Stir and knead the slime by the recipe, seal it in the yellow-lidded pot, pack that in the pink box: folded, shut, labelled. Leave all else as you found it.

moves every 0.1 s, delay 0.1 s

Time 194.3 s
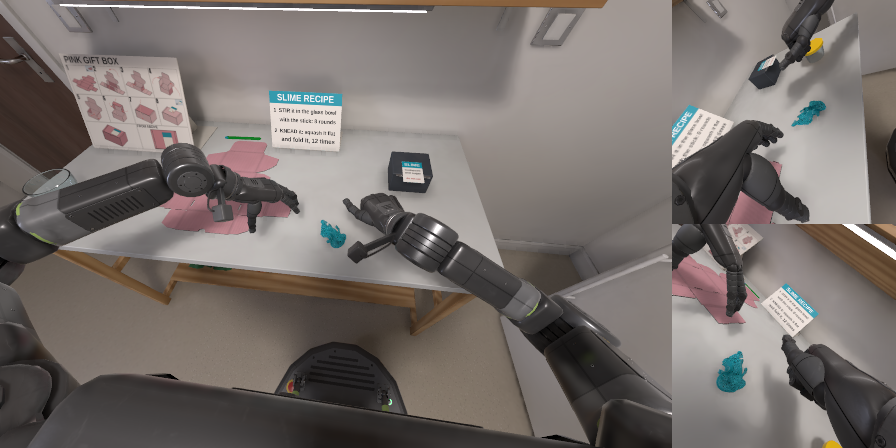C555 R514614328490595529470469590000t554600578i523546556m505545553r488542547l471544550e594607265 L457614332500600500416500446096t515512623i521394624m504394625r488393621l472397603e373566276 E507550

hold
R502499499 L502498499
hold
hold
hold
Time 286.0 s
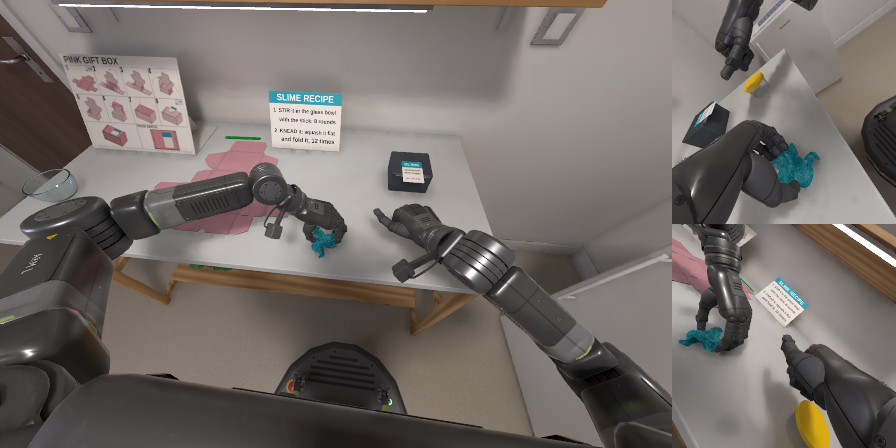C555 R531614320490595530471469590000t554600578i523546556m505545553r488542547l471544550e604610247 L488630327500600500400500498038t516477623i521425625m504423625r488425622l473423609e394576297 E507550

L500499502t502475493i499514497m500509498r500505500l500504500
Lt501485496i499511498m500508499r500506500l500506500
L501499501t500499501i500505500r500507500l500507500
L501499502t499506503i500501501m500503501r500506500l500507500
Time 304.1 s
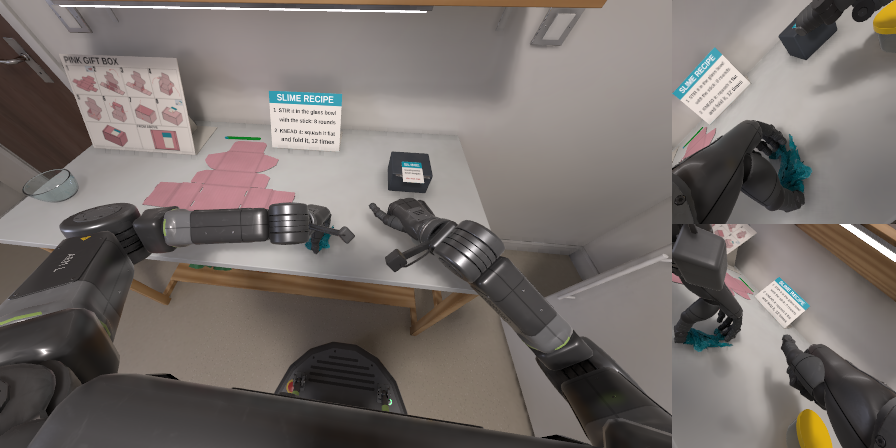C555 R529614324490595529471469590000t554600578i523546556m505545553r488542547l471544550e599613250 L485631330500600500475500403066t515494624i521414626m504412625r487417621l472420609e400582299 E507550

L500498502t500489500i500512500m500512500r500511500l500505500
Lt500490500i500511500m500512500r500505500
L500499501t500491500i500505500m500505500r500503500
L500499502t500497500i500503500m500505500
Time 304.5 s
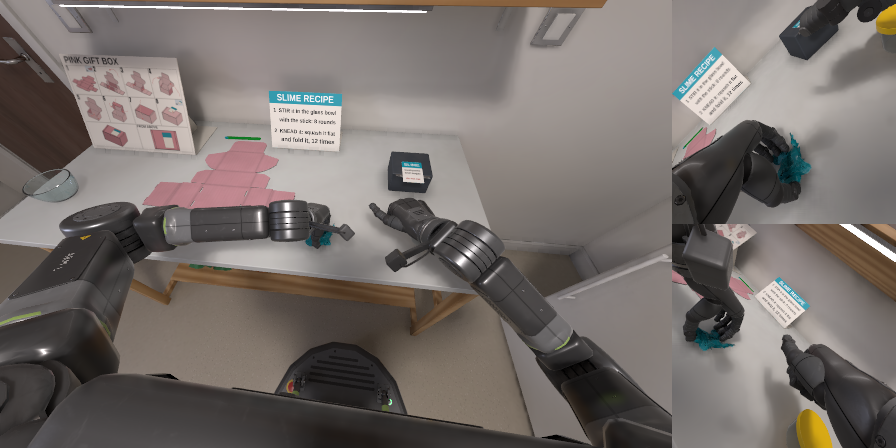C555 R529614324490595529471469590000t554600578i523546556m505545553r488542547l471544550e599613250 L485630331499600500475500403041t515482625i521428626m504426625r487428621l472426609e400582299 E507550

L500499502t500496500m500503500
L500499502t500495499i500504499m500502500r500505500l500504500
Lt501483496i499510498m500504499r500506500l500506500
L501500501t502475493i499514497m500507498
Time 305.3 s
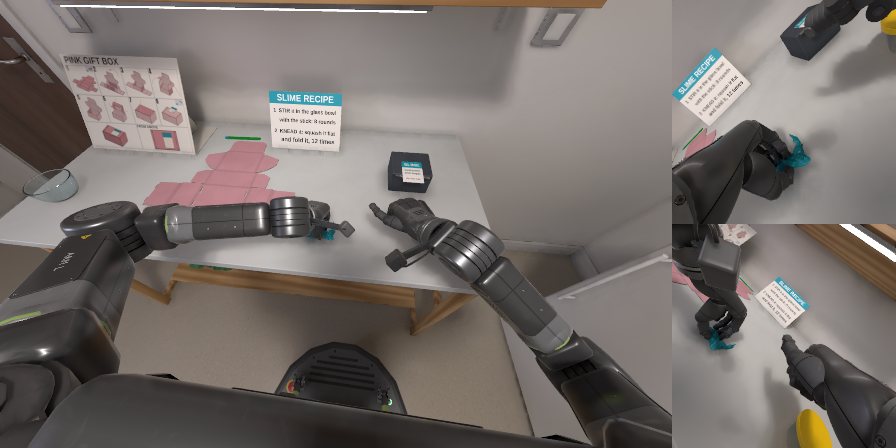C555 R529614324490595529471469590000t554600578i523546556m505545553r488542547l471544550e599613250 L486630333500600500475500403012t516463621i521439624m504434624r487436621l472434609e400581299 E507550

L500500502t499505502r500503500l500503500
L500500502r500502500l500503500e499497501
L500500502t500502501m500501500r500503500e499497501
L500500502t500501501e499498501
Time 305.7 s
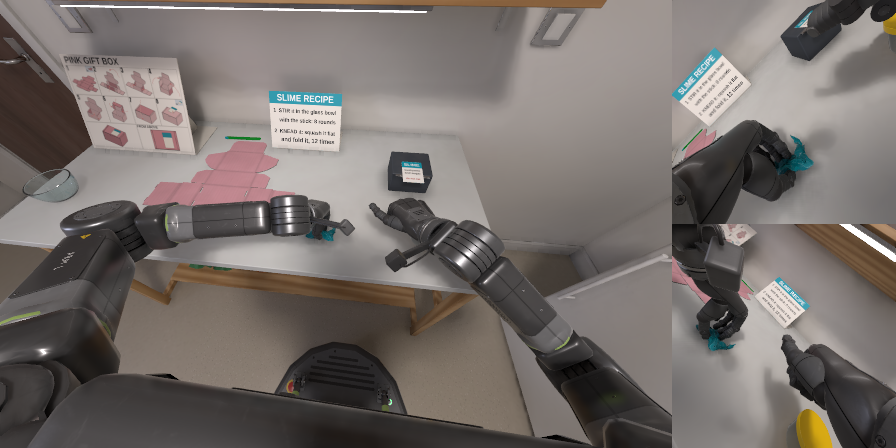C555 R529614324490595529471469590000t554600578i523546556m505545553r488542547l471544550e599613250 L486630333500600500475500403018t515469623i521439625m504434625r487440621l472438609e400581300 E507550

hold
Ll500501500
hold
Lt500499500r500501500
Lt500501500i500499501m500500501r500500501
Lt500510502i501489503m500491503r499489503l499490502
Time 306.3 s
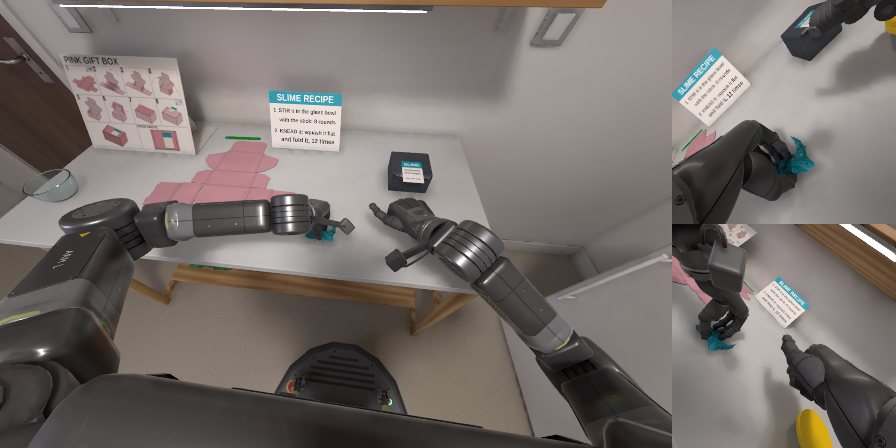C555 R529614324490595529471469590000t554600578i523546556m505545553r488542547l471544550e599613250 L486630334500600500475500403020t515472624i521439625m504435625r487442622l472440609e400580300 E507550

Lt500527502i501474503m500476503r499472504l498472500
Lt500535500i500460499m500462500r500458500l500466496
Lt500530497m500466498r501469498l501473494
L500500500500500500500t500518496i500477495m501474496r501481497l501483494
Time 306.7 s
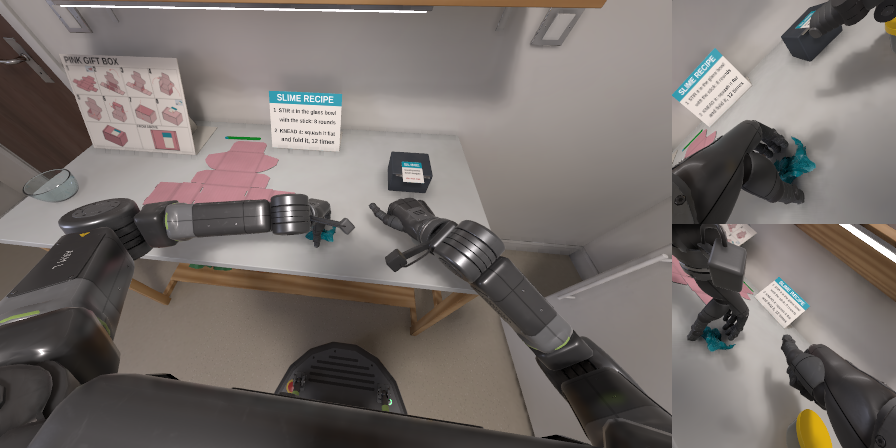C555 R529614324490595529471469590000t554600578i523546556m505545553r488542547l471544550e599613250 L486630334500600500475500403089t515505625i521401626m504401627r487403624l471407607e400580300 E507550

Li500492498m501486497r501490498l501490495
L500499499t500503499m500498499l500494497
L500495499i500501500m500503501r500496499
L497478499500501500500
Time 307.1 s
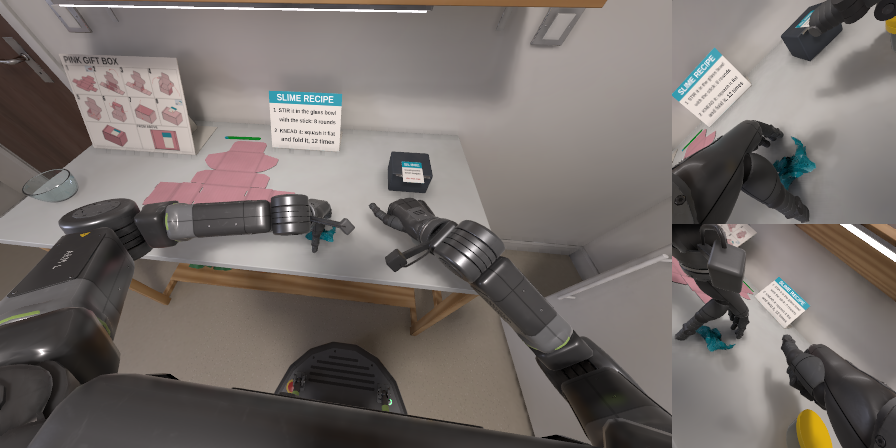C555 R529614324490595529471469590000t554600578i523546556m505545553r488542547l471544550e599613250 L486630334500600500475500403096t515512623i521394624m504391625r488394622l472397603e400580300 E507550

R496500500 L492462499500503500500m500503501l500498499
R477506504 L482466498500513500500
R456513509 L472479498500524500500
R444516511e454515523 L463489499500530500500
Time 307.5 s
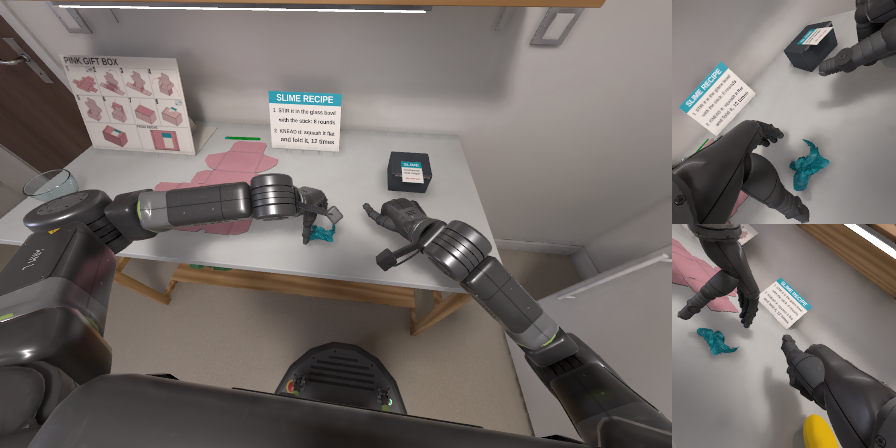C555 R520617326490595529471469590000t554600578i523546556m505545553r488542547l471544550e590617254 L479618334499600501458500409096t515512623i521395624m504394625r487393622l472396602e390572296 E507550

R442516511 L460493498499532499500
R443516512 L460494498499532499500
R445516511501499500500 L462493498500531499500
R447518511 L461493498500531500500
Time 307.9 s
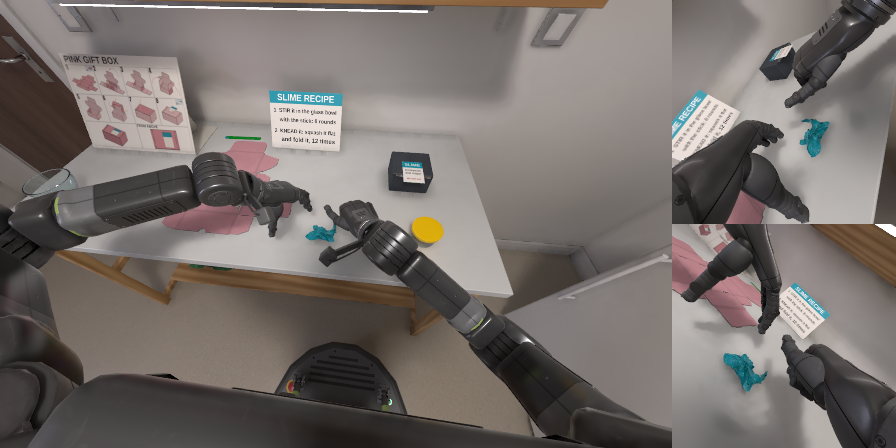C555 R497624331491595529470469590000t554600578i523546556m505545553r488542547l471544550e571621261 L463615333500600500422500437096t515512623i521395624m504394625r487393622l472395602e376564281 E507550

R451520510 L464493499500529500500
R468526506e476503501 L478495499500519499500
R486531503 L492498499
R499527501
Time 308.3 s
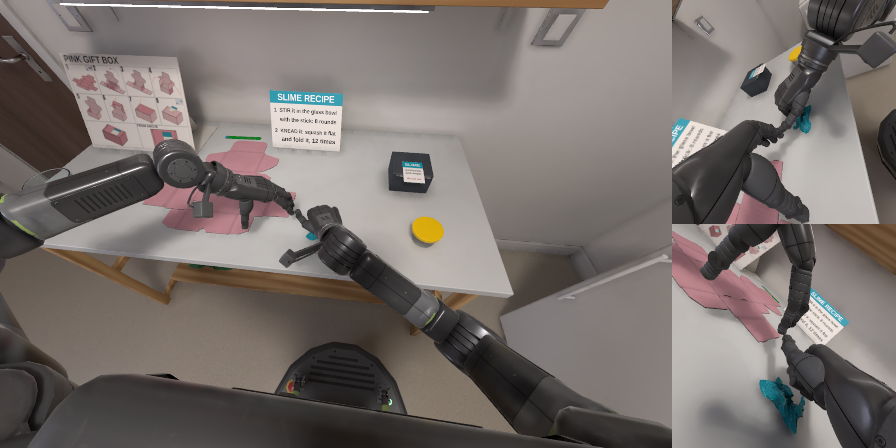C555 R483634334491595530470469590000t554600578i523546556m505545553r488542547l471544550e561623262 L453614333501600500408501461096t515512623i521395624m504394625r487393622l472395602e372561275 E507550

R502519499
R502514499
R501513499
R501510499
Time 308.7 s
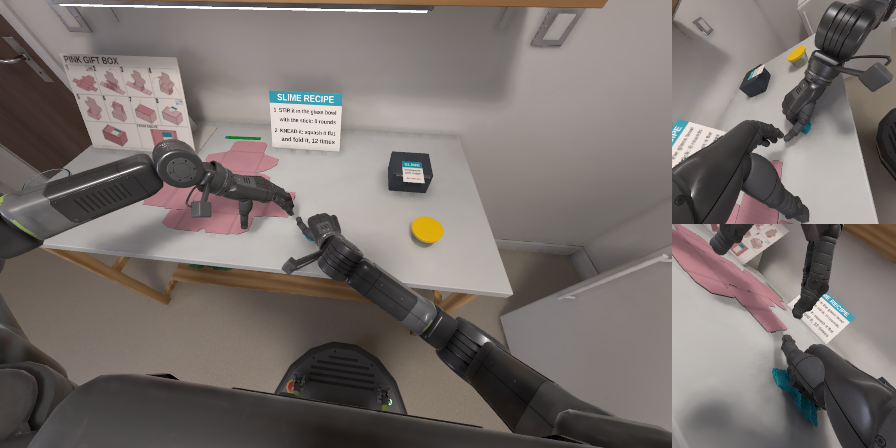C555 R482640335490595530470468590000t554600578i523546556m505544553r488542547l471544550e561624260 L453614333501600500408501461096t515512623i521395624m504394625r487393622l472395602e371561275 E507550

hold
hold
R502504499
R503486499
R506465498
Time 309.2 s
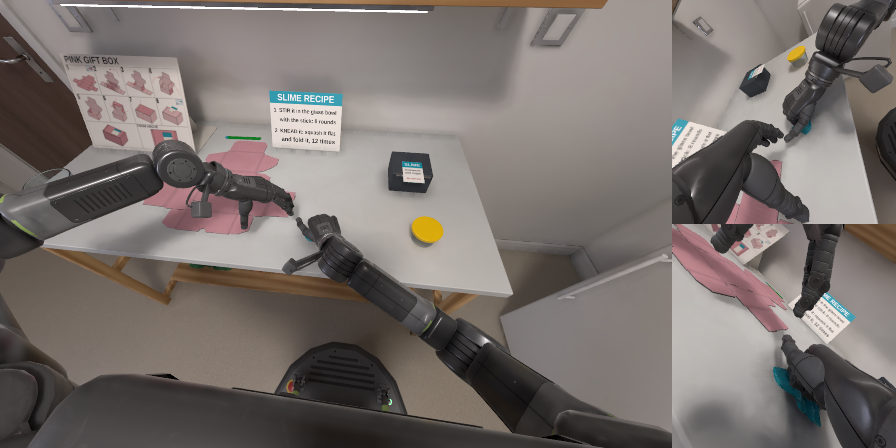C555 R483639334491595530470469590000t554600578i523546556m505545553r488542547l471544550e560624260 L453614333501600500408501460096t515512623i521395624m504394625r487393622l472395602e371561275 E507550

R517455497e509491513
R530460493e520491509
R541468491e529493502
R547471490e534494498
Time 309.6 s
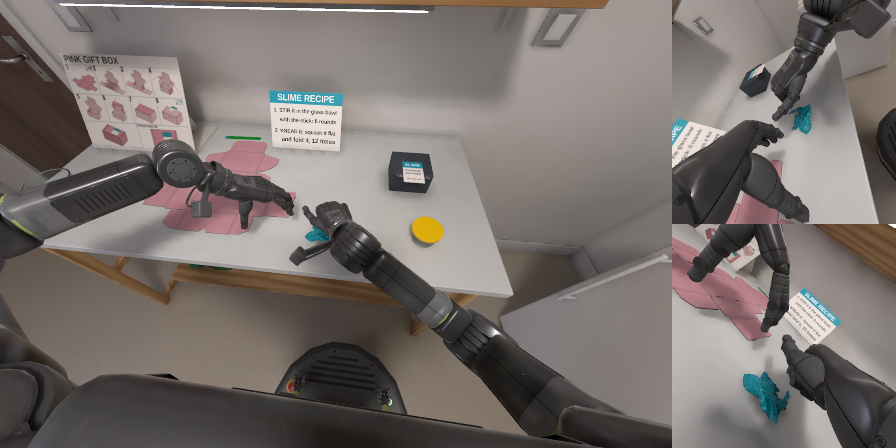C555 R491624332490595530470469590000t554600578i523546556m505545553r488542547l471544550e565622263 L453614333501600500408501460096t515512623i521395624m504394625r487393622l472395602e372561275 E507550

R549474489e536492496
R546476490e535491495
R529484493
R511494497
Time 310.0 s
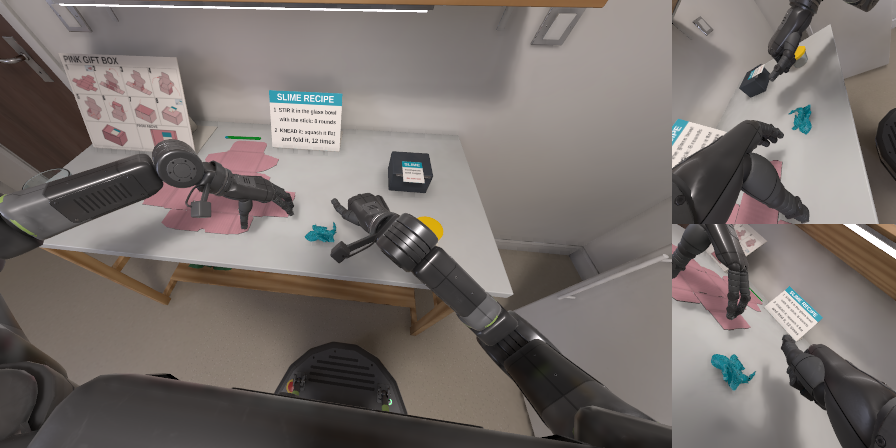C555 R510614328490595530470468590000t554600578i523546556m505545553r488542547l471544550e581618261 L453614333501600500408501461096t515512623i521395624m504394625r487393622l472395602e371561275 E507550

hold
R500499500
hold
hold
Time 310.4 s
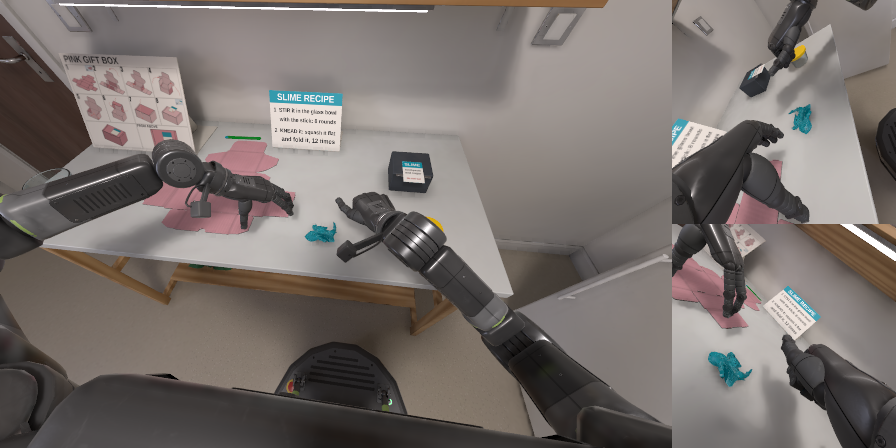C555 R510613328490595530470469590000t554600578i523546556m505545553r488542547l471544550e581618261 L453614333501600500408501460096t515512623i521395624m504394625r487393622l472395602e371561275 E507550

R503499499 L503498499
hold
hold
hold
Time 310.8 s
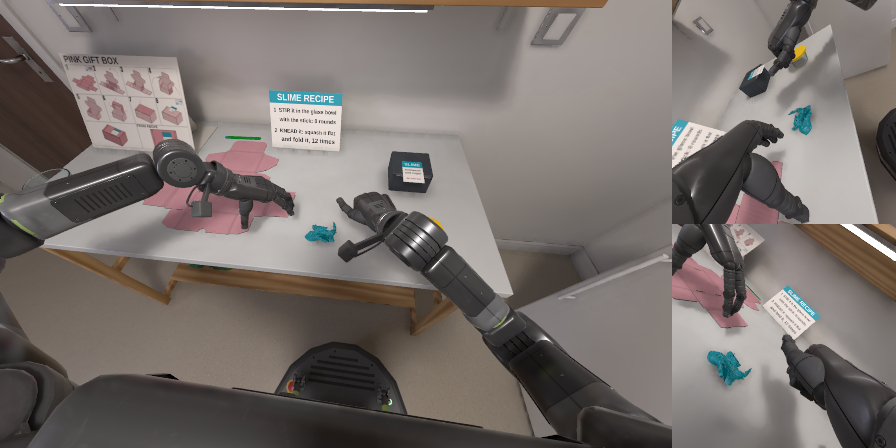C555 R511613328490595530470469590000t554600578i523546556m505545553r488542547l471544550e582618261 L453613333501600500408501461096t515512623i521395624m504394625r487393622l472395602e371561275 E507550

R519499498 L525502499500511500500e513503520
R537499495 L549505498500522501500e528509540
R548500495499501500500 L563506499500527501500e540514549
R544500495 L559507499500526501500e542513544
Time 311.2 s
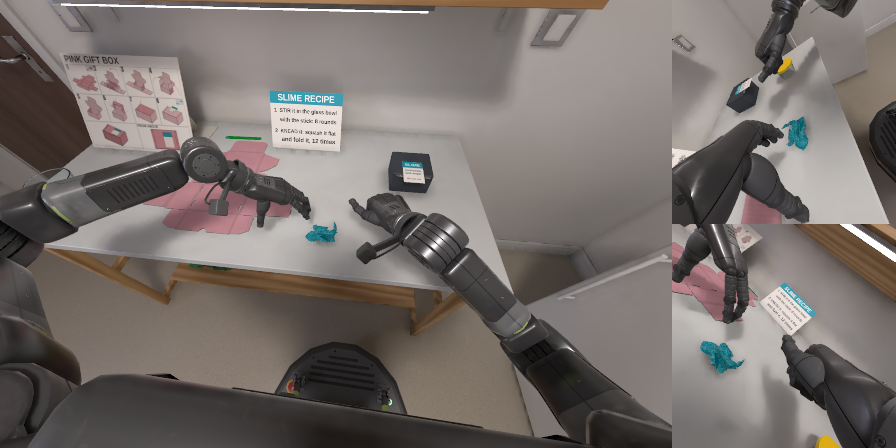C555 R523613327491595529470469590000t554600578i523546556m505545553r488542547l471544550e592616255 L469615332500600500401500484096t515512623i521395624m504394626r487393622l472395602e381564288 E507550

R527499496 L548511499500522500500
R509499498 L535517498500516500500
L519524498500509500500
L506527499
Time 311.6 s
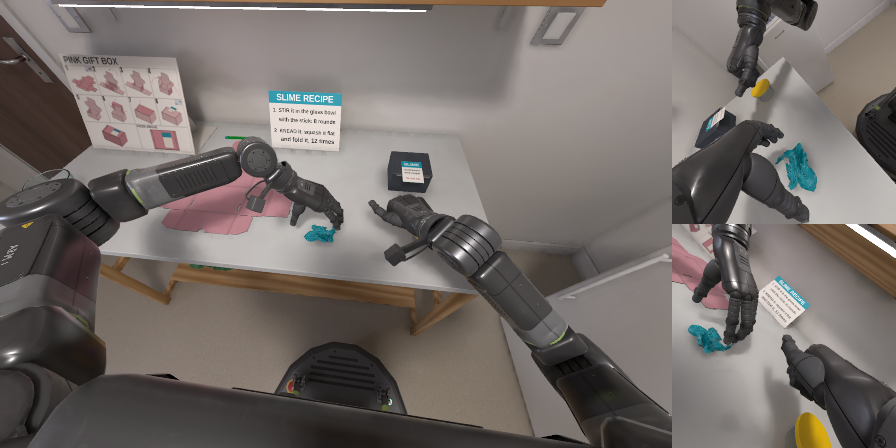C555 R529613326491595529471470591000t554600578i523546556m505545553r488542547l471544550e597614251 L484622332499600500400499509096t515512623i521395624m504394626r487393622l472395602e394570299 E507550

L500519499
hold
hold
hold
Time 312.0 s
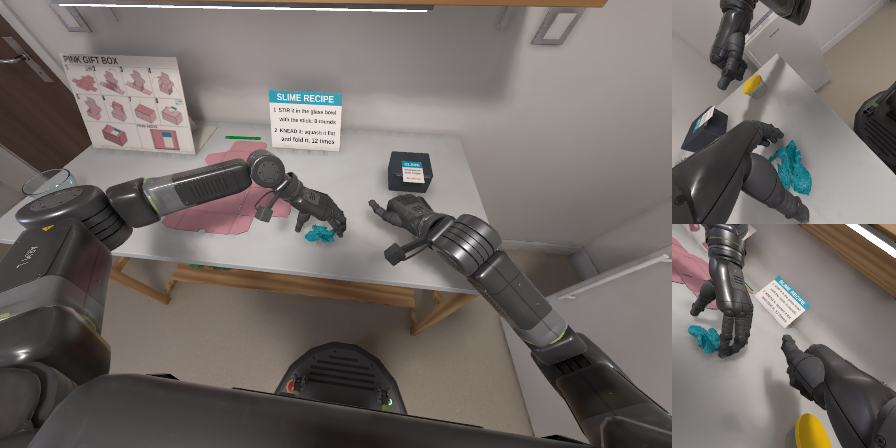C555 R529613326491595529471470591000t554600578i523546556m505545553r488542547l471544550e597614251 L485628332499600500400499509096t515512623i521395624m504394626r487393622l472395602e395572299 E507550

hold
hold
L499499499
R499499498
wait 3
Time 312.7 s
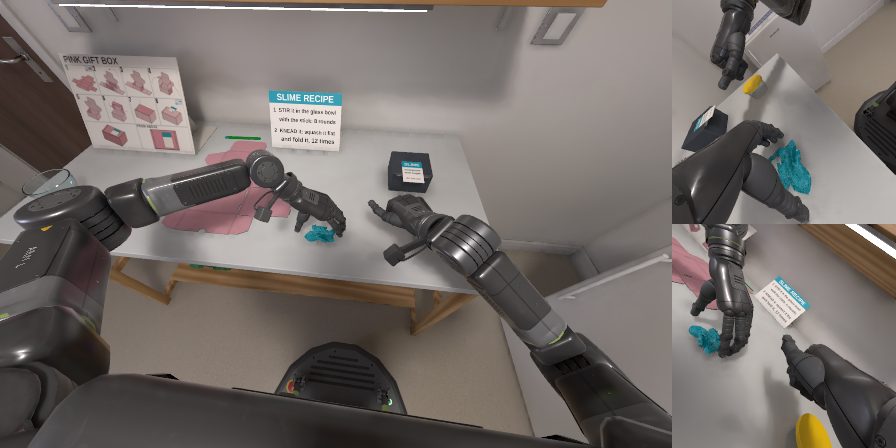C555 R529613326491595529471470591000t554600578i523546556m505545553r488542547l471544550e597614251 L484628332499600500400499509096t515512623i521395624m504394626r487393622l472395602e395572299 E507550

L500504500501499499500t500495501i500503501m500505499r500506500l500504502
L500508500t500490502i500508502m500511500r500511500l500508504
L500506499t500490501i500509501m500512500r500512500
Lt500488500i500510500m500513500r500511500
L501500499t500489500i500511500m500512500r500512500l500501501
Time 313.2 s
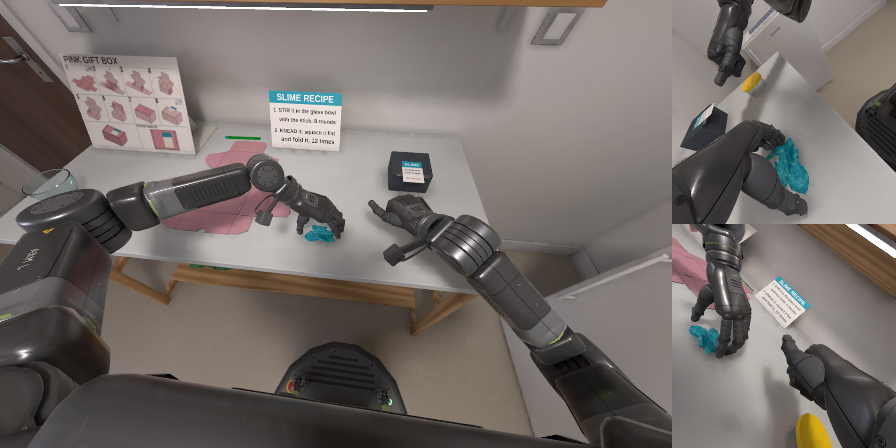C555 R529613326491595529471470591000t554600578i523546556m505545553r488542547l471544550e597614251 L484630332500600501400500508083t515503625i521403626m504405625r488405622l472403606e394574298 E507550

L502500500t500488500i500512500m500512500r500512500l500503501
L502499500t500487500i500513500m500512500r500512500l500507503
L502499500t500488500i500512500m500512500r500512500l500507503
L502499499t500489500i500512500m500512500r500512500l500510502
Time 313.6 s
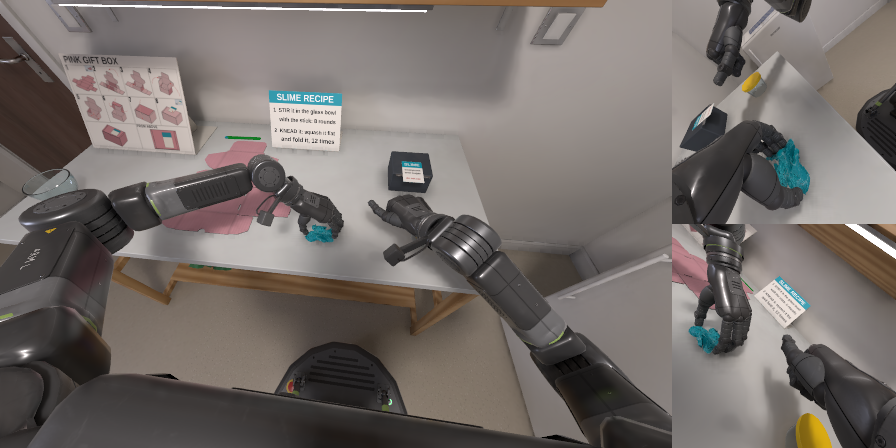C555 R529613326491595529471470591000t554600578i523546556m505545553r488542547l471544550e597614251 L485630332500600501400500508055t515489624i521418625m504419625r488419622l472407608e395574298 E507550

L502499499t500490500i500510500m500505500r500505500l501513501
L502499499i500505500m500505500r500504500l500511500
L502499500t500497500i500504500l500510499
L502499500t500496500l500503500
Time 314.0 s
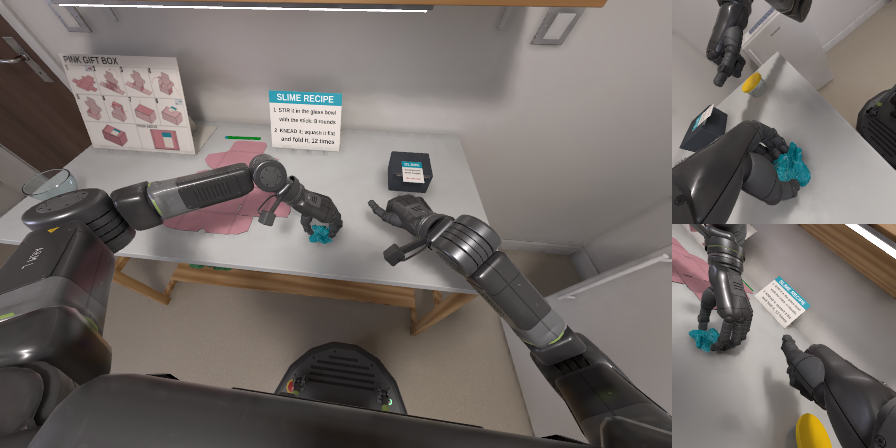C555 R529613326491595529471470591000t554600578i523546556m505545553r488542547l471544550e597614251 L486630332500600501400500508038t515480625i521427625m504427626r488428622l473422609e396574299 E507550

L502499500t501490498i500507499m500503499r500505500l500507500
L502499500t502479495i500512497m500506498r500506500l500508500
L502499500t502477494i500513497m500507498r500506500l500509500
L503499499t501487496i500508498m500505499r500504500
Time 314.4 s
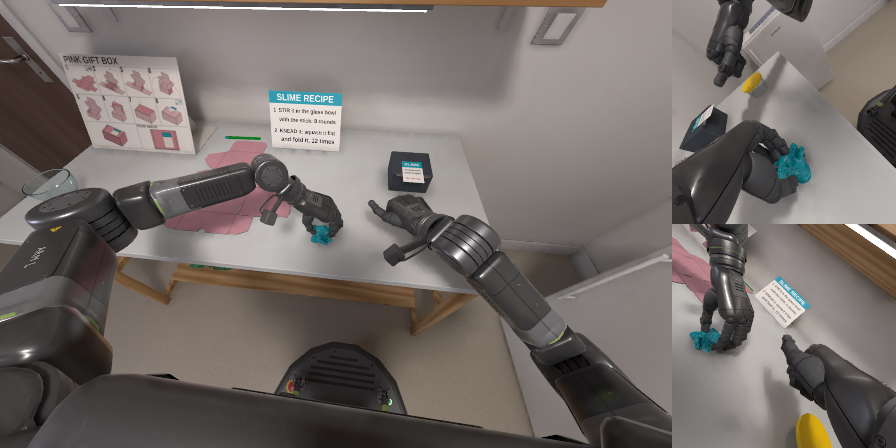C555 R529613326491595529471470591000t554600578i523546556m505545553r488542547l471544550e597614251 L487630333500600501400500508022t516470623i521434624m504432624r488433622l472431609e396574299 E507550

L503499499t500497500i500503500m500503500r500504500l500504500
Lt500503502l500503500
L502499500t500504502i500500501m500500501r500503500l500503500
L502499500t500503501m500501501r500503500l500503500
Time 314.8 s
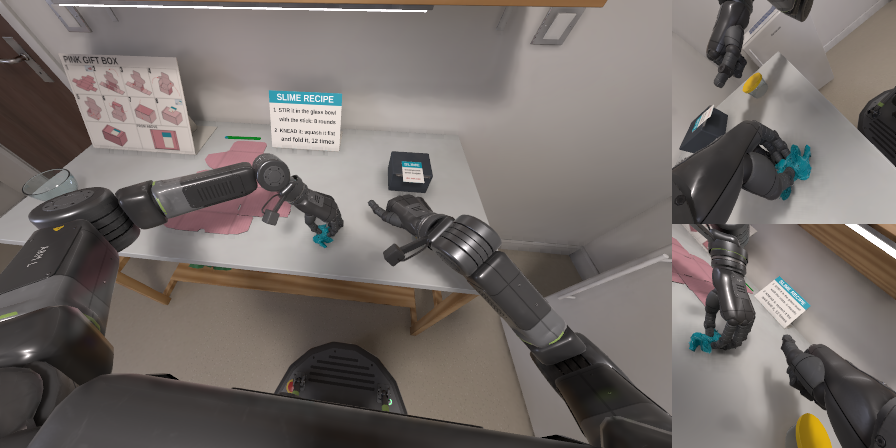C555 R529613326491595529471470591000t554600578i523546556m505545553r488542547l471544550e597614251 L487630333500600501400500508015t515467623i521437624m504435624r488438622l473436609e397574300 E507550

L502499500r500503500l500503500
Lt500501500
L501500499t500501500m500501500
Lr500501500l500501500
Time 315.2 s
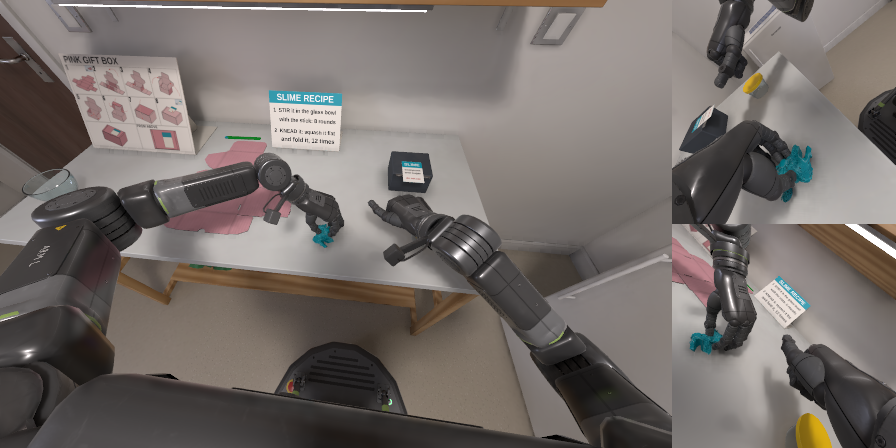C555 R529613326491595529471470591000t554600578i523546556m505545553r488542547l471544550e597614251 L488630333500600501400500508019t515471624i521437625m504436625r488442622l473440609e397574300 E507550

Lt500501500
L500499499t500501501i500500501
Lt499510503i500490503m500490502r499489502l499490501
Lt500527503i500474503m500473503r499472503l498471500
Lt500534500i500465500m500466502r500458501l499462495
Lt500531496i500465496m500468498r501469499l500469492
Li500479495m500477496r501482498l501483493
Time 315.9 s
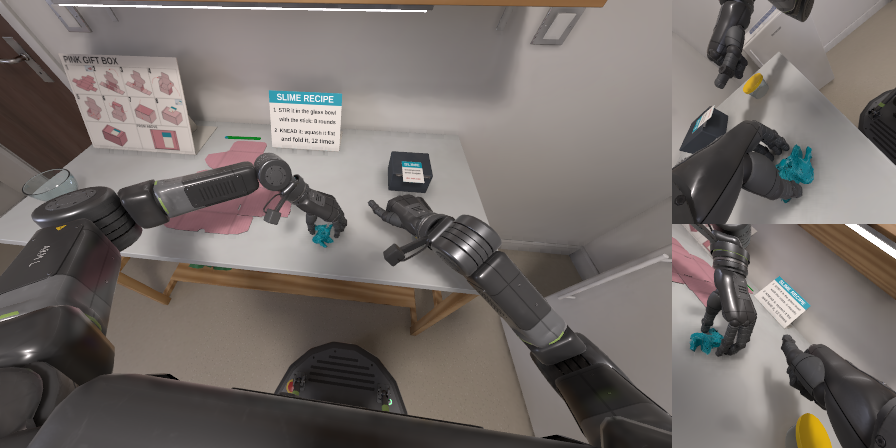C555 R529613326491595529471470591000t554600578i523546556m505545553r488542547l471544550e597614251 L488630333500600501400500508077t515499626i521407628m504408628r487408625l471408608e397574300 E507550

Li500491498m500488497r500490497l501492496
Li500498499m500497499r500493498
hold
hold
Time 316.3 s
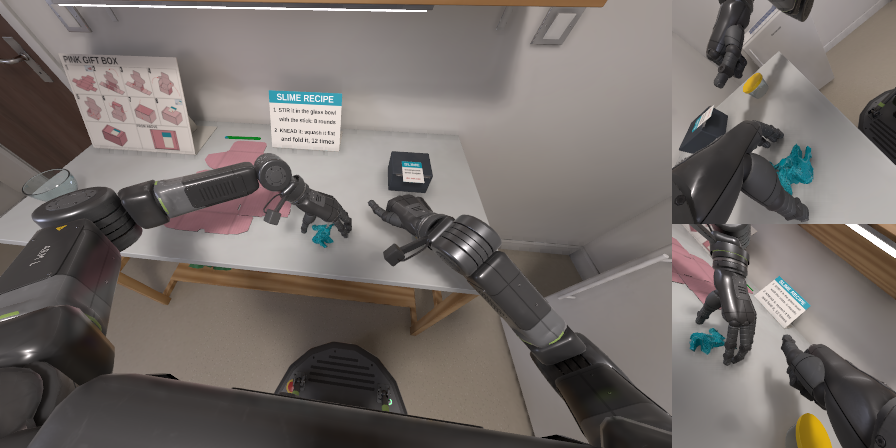C555 R529613326491595529471470591000t554600578i523546556m505545553r488542547l471544550e597614251 L488630333500600501400500508096t515512623i521394624m504392625r487394622l472396602e397574300 E507550

Lm500501500
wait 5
L500496499
L498480499e496488501
R496500500 L494463499500498500500
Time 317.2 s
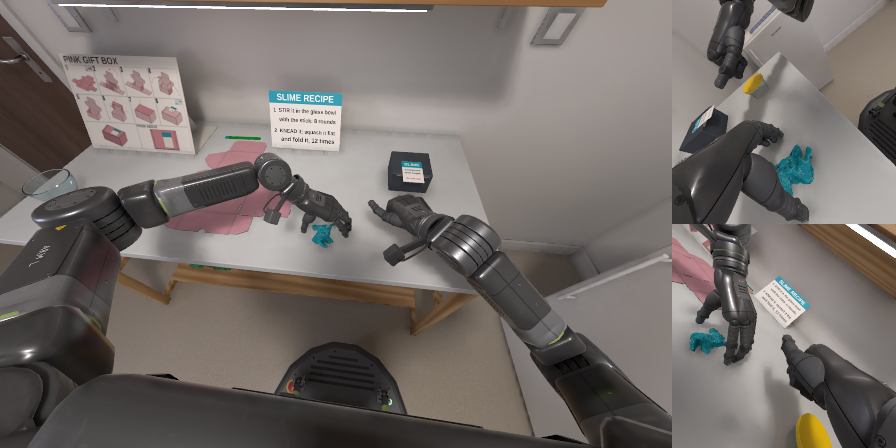C555 R529613326491595529471470591000t554600578i523546556m505545553r488542547l471544550e597614251 L488627333500600500400500508096t515512623i521394624m504393625r487393622l472395602e397573300 E507550

R477506503 L486465499500490500500
R456513506 L477479498500480500500
R443516508 L470490499500474500500
R442515508501500500500 L467493499500472500500
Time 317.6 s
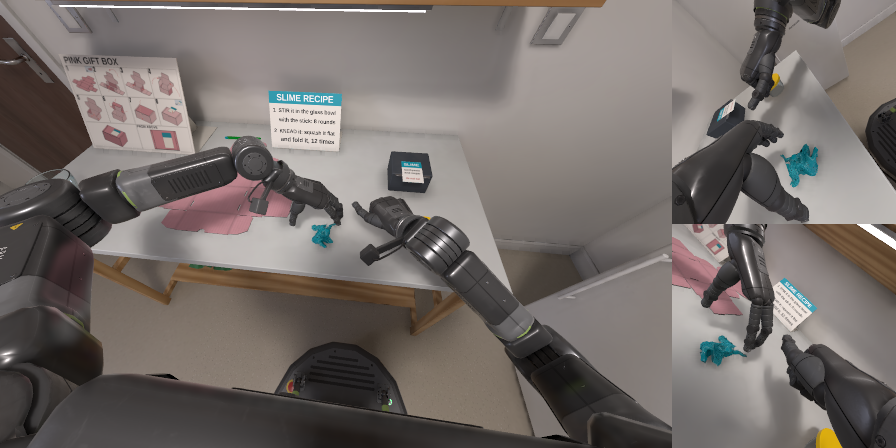C555 R514618329491595529471470591000t554600578i523546556m505545553r488542547l471544550e584619257 L479617333500600501401500484096t515512623i521394624m504393625r487393622l472395602e387566294 E507550

R443515508 L466494498499472500500
R444516507 L466494498499471500500
R446517507e457504510 L467494498500471500500
R450520506t502499500e463502507 L468494498500472500500
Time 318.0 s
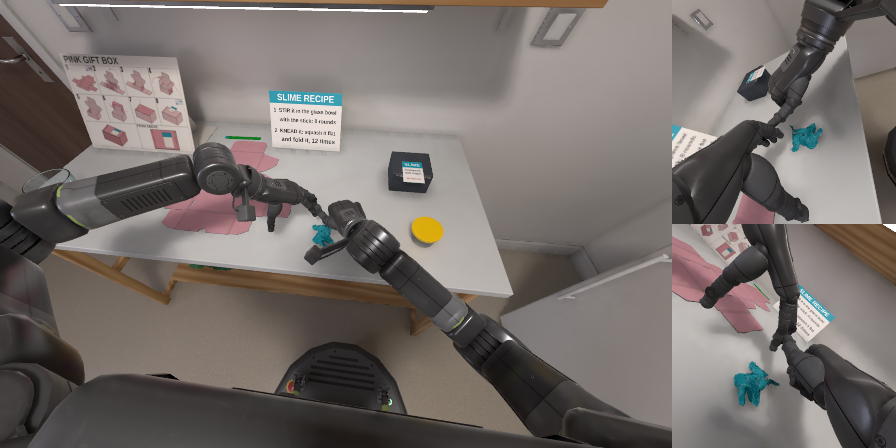C555 R491625333491595529471469591000t549602577i523546556m505545553r488542547l471544550e565622262 L465616332500600500416500445096t515512623i521397625m504393625r488393622l472395602e376563282 E507550

R466527503t509497502 L469493499500472500500
R484533500t514495503 L471493500500474500500i501493498
R497528498t516494503 L483495500500484500500i501492497
R502519499t506497501 L494497499500494500500i500498499
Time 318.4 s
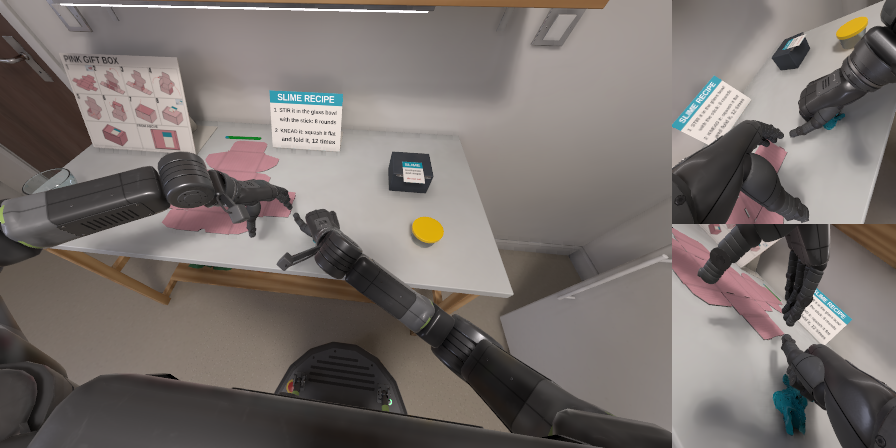C555 R482637334491595529471469591000t559598579i523546556m505545553r488542547l471544550e559624260 L454614332501600500439500421096t515512623i521393624m504393625r488393622l472395602e371561274 E507550

R501514500t499500500 Li500501500
R501513500 Li500501501
R501509499t495502499 L501500500i500501501
hold
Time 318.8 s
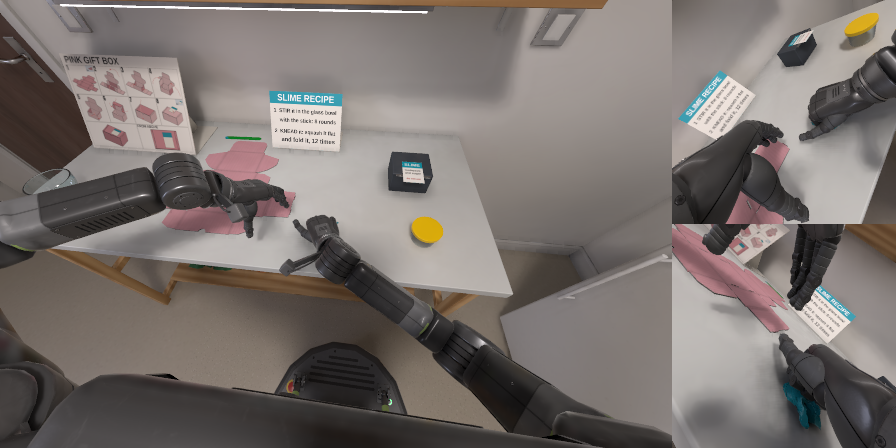C554 R481641334491595530470468590000t558598579i523546556m505544553r488542547l471544550e559625258 L453613332501600500440500420096t515512623i521393624m504393625r488393622l472395602e371561274 E507550

Rt496501499
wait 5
L501500501
hold
hold
